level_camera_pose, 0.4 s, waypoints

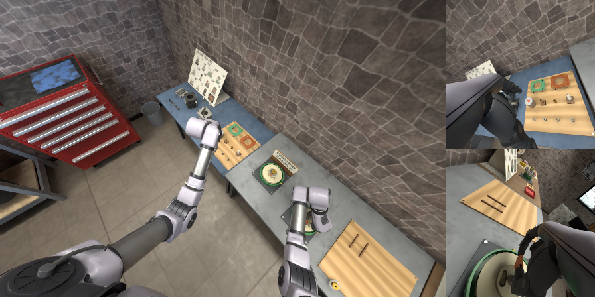R 453 819 36, 0 100 0, 47 0 -89, 11, tips 15 27 108, 22 63 110, 5 45 64, -12 42 57, -28 40 52. L -47 654 431, 0 100 0, -36 0 -93, 96, tips 15 12 123, 26 -105 124, 5 -106 125, -16 -106 122, -40 -102 103. Base. Camera 897, 0 88 48, 100 0 0
R613705259500600500547500411011t500500500i500500500m500500500r500500500l500500500 L488663358500600500464500407096t500500500i500500500m500500500r500500500l500500500 B500500500

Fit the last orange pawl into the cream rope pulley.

R611709265500600501549501413000t501504499i500496498 L488664358500600500464500407096
